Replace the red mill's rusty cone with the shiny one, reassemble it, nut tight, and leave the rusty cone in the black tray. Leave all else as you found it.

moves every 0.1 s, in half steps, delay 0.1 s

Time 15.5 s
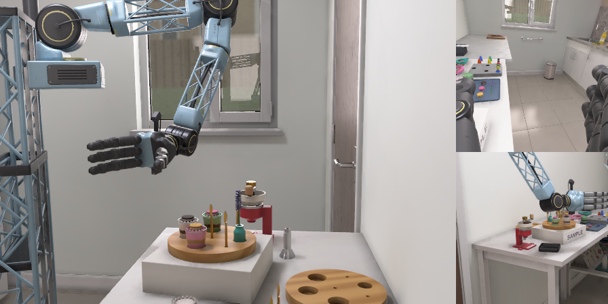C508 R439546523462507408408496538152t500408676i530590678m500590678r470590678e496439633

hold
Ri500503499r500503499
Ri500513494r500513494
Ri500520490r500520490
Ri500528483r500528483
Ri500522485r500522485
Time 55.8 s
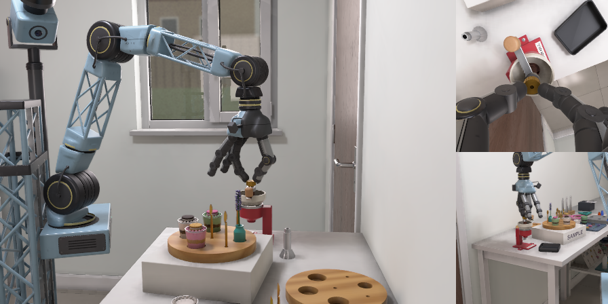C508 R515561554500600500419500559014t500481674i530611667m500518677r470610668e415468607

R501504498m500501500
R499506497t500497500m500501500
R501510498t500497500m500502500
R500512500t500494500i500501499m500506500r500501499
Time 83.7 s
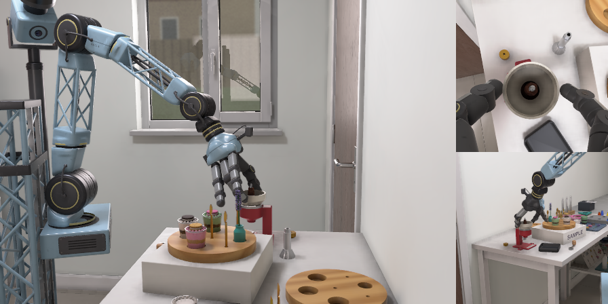C508 R514573555549582473458495409078t500448676i530624657m500549678r470620661e387461617

Rt500499500m500499500
Rt500504499i500498501m500493499r500503497
Rt500509499i500493506m500486498r500499500
Rt500513499i500493506m500481497r500495504
Rt500512499i500492506r500494505
Rt500514499i500492506m500481497r500495504
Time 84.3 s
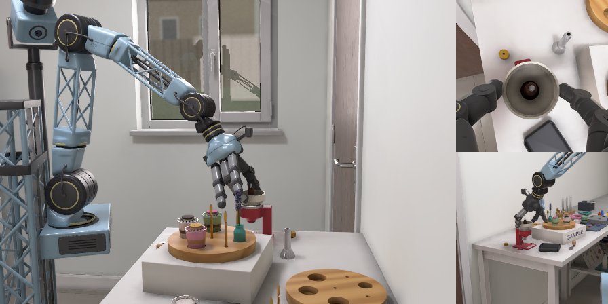C508 R514573555549582473458495409072t500449676i530619661m500545678r470616665e387461617

R500496500i500492506r500496503
R500482500i500492505
R502462501i500492505r500497502
R502440501i500492505
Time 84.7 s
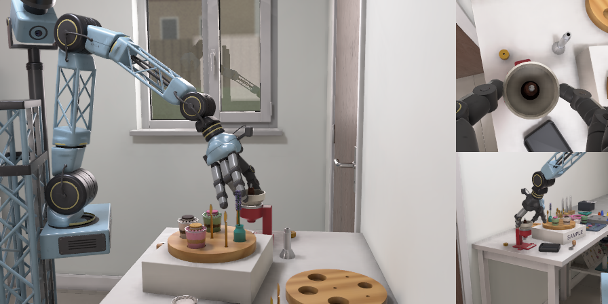C508 R514572555549583473458495409072t500450676i530610668m500545678r470610669e387461617

R500428500i500492505
R503426499i500492504
R510434500
R530456499500498500500r500499501
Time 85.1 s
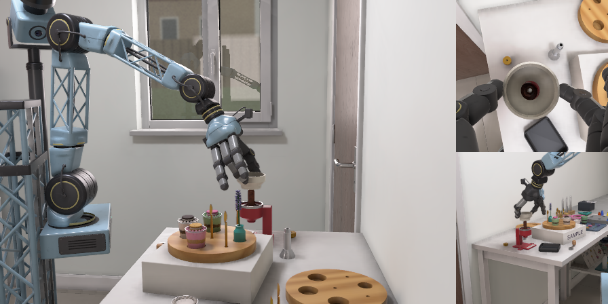C508 R514557555550582472458495409072t500450676i530599675m500545678r470608670e380460617

R551480496i500497501
R574508495500498500500
R588526492500496500500
R595544492
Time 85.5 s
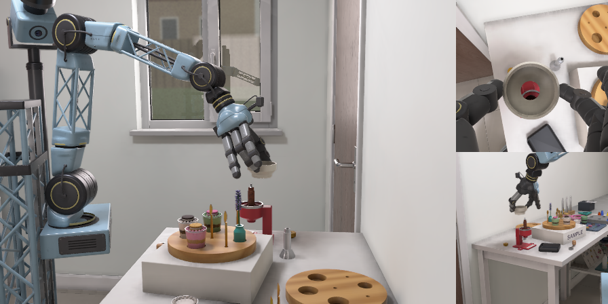C508 R525554554549583473459495409072t500450676i530595676m500545678r470606672e393461617

R593554491498496499500
R589562493499496497500
R586566491499496497500
R582572490
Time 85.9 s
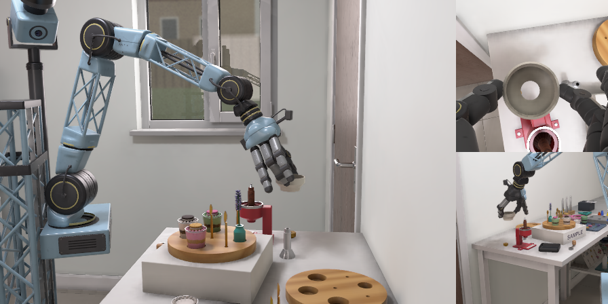C508 R542564553550583474462495408072t500450676i530595676m500545678r470606672e409465615

R579574494499496497500
R571580495499496497500
R561586493498496499500
R546582497498496499500
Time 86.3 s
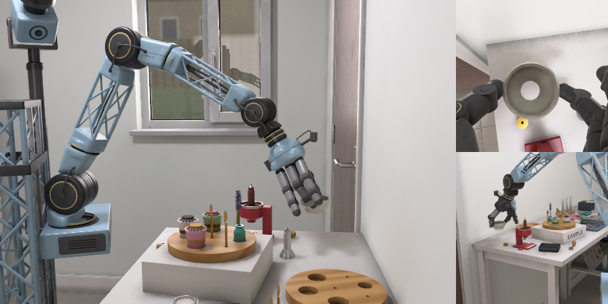C508 R559579551551583476464495407072t500450676i530595676m500545678r470606672e428473612

R531572497
R516552499501498498500
R507538500t500510499m500485498
R500524500t500503500m500495500r500501500
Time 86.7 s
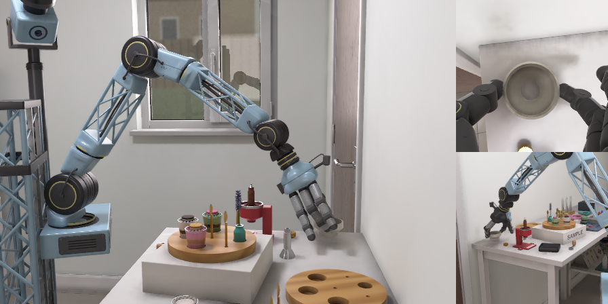C508 R566594551551583477466494406072t500450676i530595676m500545678r470606672e439480609

R500518500t500499500m500501500
hold
Rt500499500r500500501
Rt500499500m500501500r500500501
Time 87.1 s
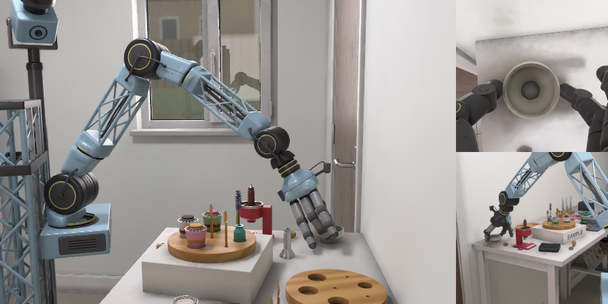C508 R567598551551583477466495406075t500449676i530595676m500548678r470606672e441481608

Rt500497500m500502500
Rt500493500i500510495m500508500r500506496
R500490500t500490500i500519489m500510500r500513491
R500472500t500491500i500520488m500510500r500515489
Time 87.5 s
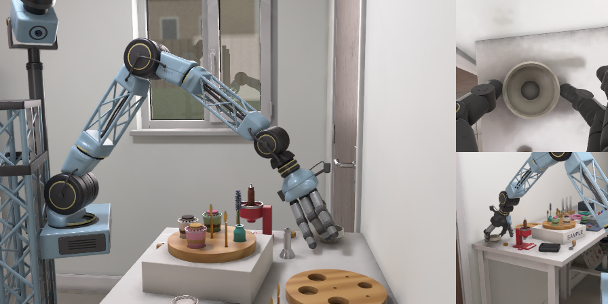C508 R566598551552583477466495406080t500446676i530597675m500550678r470606671e441481608

R494450501t500495500i500518488r500511491
R484434501500502500500i500511492r500506495
R466428503501502503500t500505500i500509493m500496500r500506495
R443428505502504504500t500509500m500491500
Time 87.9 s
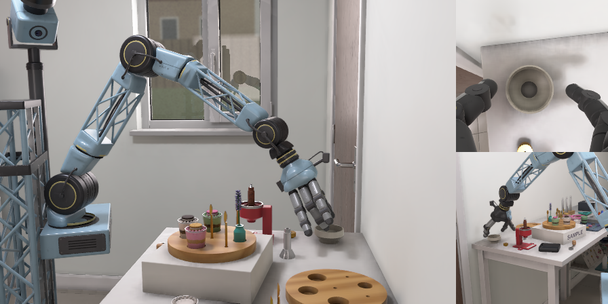C508 R565589551551583477466495406097t500439676i530620661m500559678r470619662e437478610

R426432505502504504500t500512500m500489500
R416436506502504504500m500489500
R412442508501504506500t500506500m500489500
R409448506501506506500t500506500m500488500
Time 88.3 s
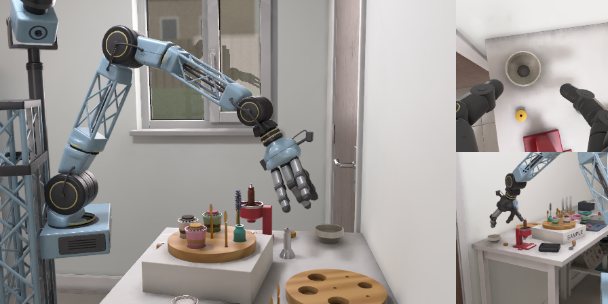C508 R551575552549584476464495407077t500449676i530625657m500549678r470624657e422470614

R407452509501504506500t500509500m500488500
R403454507503504507500t500511500m500488500
R405458505503504507500t500512500m500495500
R410464504501504506500t500507500
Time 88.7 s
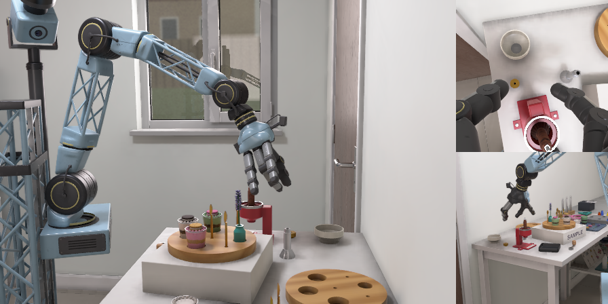C508 R530564553546586476460495408052t500458676i530625657m500534678r470625657e398462616

R422474507501504506500t500504499i500499501m500493498r500499501
R438484506i500499500m500498500r500500499
R459492503502502504500
Rt500506499i500499500m500495499r500499501
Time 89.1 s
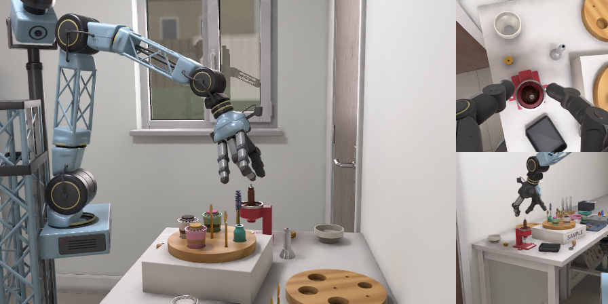C508 R515559554543587475458495409042t500464676i530623659m500530678r470623658e385460617

Rt500501500i500503497m500501500r500503497
Ri500505495m500499500
Rt500501501m500503501
R500516500i500503497r500505496
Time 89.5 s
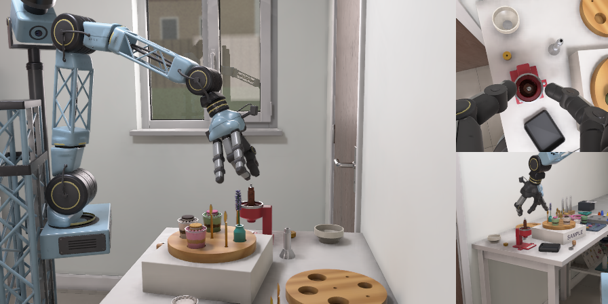C508 R514559555542587475458495409039t500466675i530619662m500529678r470622660e385460617

R500544500m500501500
R500562500t500502500i500506495m500496500r500503497
R502556501t500505500m500492500
R500540500t500508500m500489500
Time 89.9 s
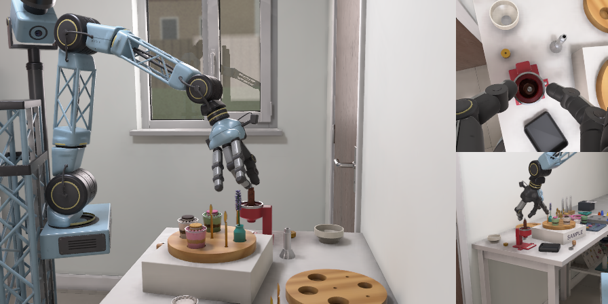C508 R514566555542587476458495409039t500467676i530618663m500530678r470625657e388461617

R500526500t500511500m500489500
R500514500t500512500m500493500
R500506500t500511500m500494500
Rt500501499m500498499
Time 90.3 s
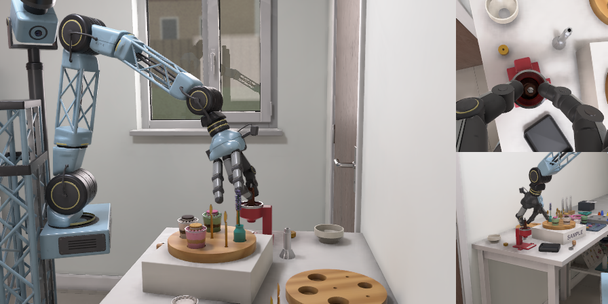C508 R514572555542587476458495409017t500477676i530624657m500518678r470625657e391461617

Rt500503498i500499501m500493497r500498502
Rt500507496i500495504m500486494r500493506
Rt500513495i500491507m500481492
Rt500512495i500492507m500483493r500492506
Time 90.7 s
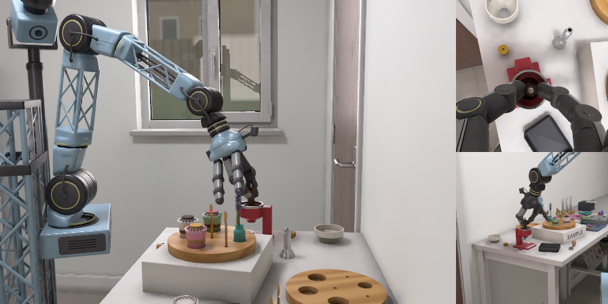C508 R514573555542587476458495409012t500479676i530621660m500514677r470621660e391461617

Rt500513495i500492506m500482493r500492506
Rt500509497i500492506m500489496r500492506
Rt500506498i500492505m500494498r500492505
R500496500i500492505r500492505
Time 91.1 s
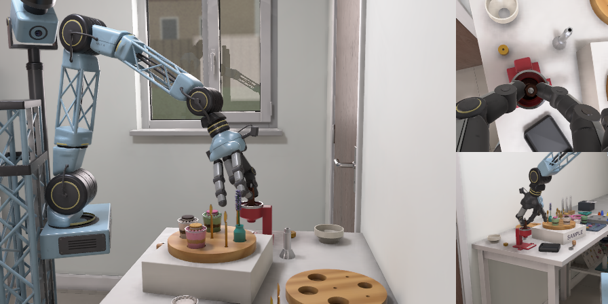C508 R514573555542587476458495409011t500480675i530612667m500514677r470613666e391461617

R500480500i500492505r500492505
R500460500t500506498i500492504m500493497r500492505
R499436502i500494503m500491497r500492505
R499422502t500508498i500496502m500489496r500494503
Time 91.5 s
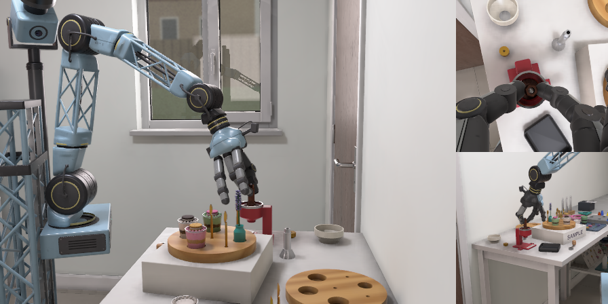C508 R514569555542587476458495409012t500479676i530603673m500515678r470603672e389461617

R500414500t500509497i500495502m500487495
R497418501500502500500t500510496m500485493
R487436501500506500500t500511496m500483493r500498501
R472458502500512500500t500512495i500498501m500481491r500498501
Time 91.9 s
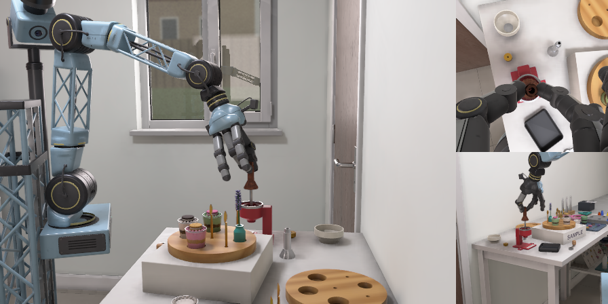C508 R514553555542587475457495410011t500480676i530596676m500515678r470597675e383460617

R450490502500518500500
R432520504500524500500
R419548505500528500500m500481492r500499500
R416564506499530502500
